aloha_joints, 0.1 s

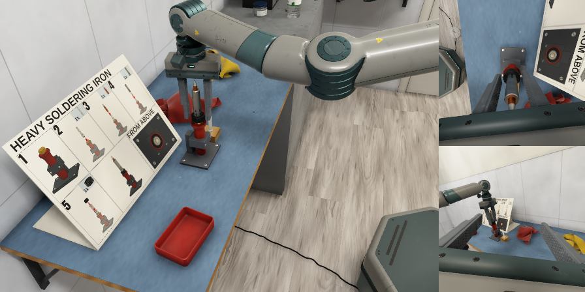R joints 54 45 -65 131 15 -30 -111, 602 -2 332, 60 80 -7, 75 -59 -29, 128. L joints 74 39 -59 51 67 -97 -59, 752 481 145, 0 0 -100, 91 41 0, 46. Torso joints 762. Camera 225 1134 721, 45 -63 -64, -83 -55 -4
[1.291, 0.687, -1.037, 0.887, 1.178, -1.695, -1.030, 0.36, 0.951, 0.789, -1.132, 2.279, 0.270, -0.526, -1.933, 1.00, 0.762]

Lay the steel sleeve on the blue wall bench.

[1.302, 0.690, -1.067, 0.882, 1.200, -1.683, -1.499, 0.36, 0.951, 0.789, -1.132, 2.279, 0.270, -0.526, -1.933, 1.00, 0.762]
